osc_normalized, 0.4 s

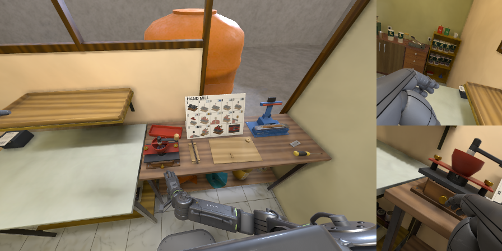R 377 68 37, 21 34 -92, 97 6 24, 81, tips 12 -26 94, 18 104 95, 3 108 94, -11 105 93, -24 101 75. L 398 422 551, 79 25 -56, 30 -95 0, 81, tips 13 10 103, 18 -89 104, 3 -89 105, -11 -90 102, -24 -88 86. Base. Head -9 46. Camera 131 -10 737, 69 -11 -72, -15 -99 0

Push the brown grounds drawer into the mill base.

[-0.032, -0.342, 0.341, 0.304, 0.141, 0.194, -1.00, 0.000, 0.000, 0.000, 0.000, 0.000, 0.000, 0.001, -0.007, 0.001, 0.000, 0.000, 0.000, 0.000, 0.000, 0.000, 0.005, -0.004, 0.000, 0.000, 0.000, 0.000, -1.00, 0.000, 0.000, 0.000, 0.000, 0.000, 0.000, 0.000, 0.000, 0.000, 0.000, 0.000, 0.000, 0.000, 0.000, 0.000, 0.000, 0.000, 0.000, 0.000, 0.000]
